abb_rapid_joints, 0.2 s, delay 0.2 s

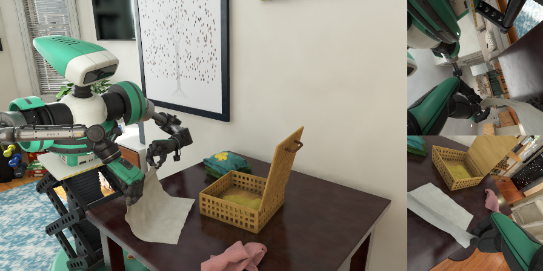R joints 125 52 -107 111 88 -60 29, 536 -127 879, -14 -9 -99, 84 52 -16, 0, tips 13 42 125, 24 51 126, 3 49 127, -10 43 56, -22 42 51. L joints 1 57 -2 132 129 -51 -143, 401 83 874, 64 -71 -29, 68 70 -22, 0, tips 13 -39 125, 25 -48 125, 7 -47 125, -10 -43 56, -22 -42 51. Torso joints 141. Camera 1264 -603 1352, -63 71 -32, 75 66 -3
T_ROB_R: MoveAbsJ [125.3,52.0,-106.8,111.0,87.8,-60.4,28.8], vmax, fine, tool0;
T_ROB_R: g_MoveTo 0.0;
T_ROB_R: Set_thumb [13.0,42.0,125.0];
T_ROB_R: Set_index [24.1,51.4,125.9];
T_ROB_R: Set_middle [2.6,49.2,126.8];
T_ROB_R: Set_ring [-10.1,43.1,56.0];
T_ROB_R: Set_little [-22.0,42.0,50.9];
T_ROB_L: MoveAbsJ [0.8,56.7,-1.5,132.5,129.2,-50.8,-143.0], vmax, fine, tool0;
T_ROB_L: g_MoveTo 0.0;
T_ROB_L: Set_thumb [13.3,-39.4,125.1];
T_ROB_L: Set_index [25.1,-47.9,124.9];
T_ROB_L: Set_middle [7.1,-47.5,125.0];
T_ROB_L: Set_ring [-10.1,-42.9,55.6];
T_ROB_L: Set_little [-22.0,-42.1,50.8];
Set_torso [140.7];

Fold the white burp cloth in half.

T_ROB_R: MoveAbsJ [124.4,49.7,-106.6,108.3,88.3,-60.5,28.3], vmax, fine, tool0;
T_ROB_R: Set_thumb [16.7,61.8,117.7];
T_ROB_R: Set_index [21.1,41.4,121.9];
T_ROB_R: Set_middle [4.9,38.5,120.9];
T_ROB_R: Set_ring [-10.2,43.4,55.9];
T_ROB_R: Set_little [-21.4,41.2,51.2];
T_ROB_L: MoveAbsJ [0.2,57.5,-1.4,132.3,129.0,-46.8,-137.6], vmax, fine, tool0;
T_ROB_L: Set_thumb [16.5,-59.9,117.3];
T_ROB_L: Set_index [21.4,-39.4,121.8];
T_ROB_L: Set_middle [5.2,-39.6,120.7];
T_ROB_L: Set_ring [-10.6,-42.4,55.9];
T_ROB_L: Set_little [-21.6,-42.1,50.9];
